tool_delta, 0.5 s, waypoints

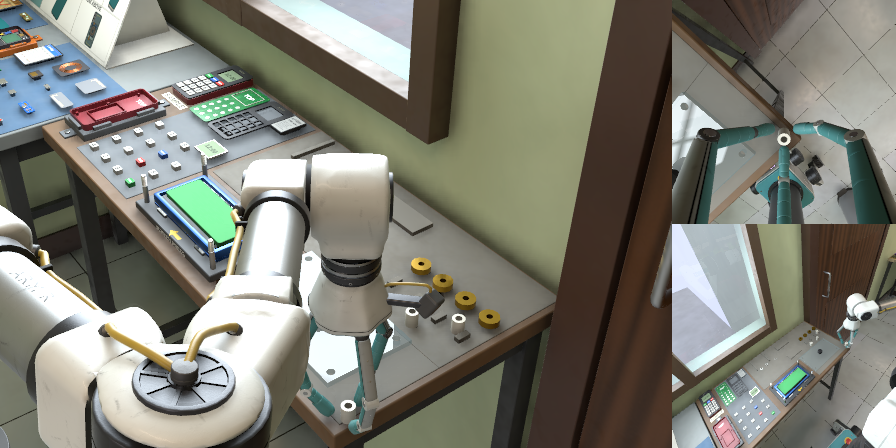R 18 767 695, 0 100 0, -63 0 -77, 29, tips 0 -21 199, 18 11 199, -18 11 199. Base. Camera 782, 0 59 81, 100 -1 0

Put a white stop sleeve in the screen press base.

R500500501500500500492t500505500i496497500m503498500 B500500500
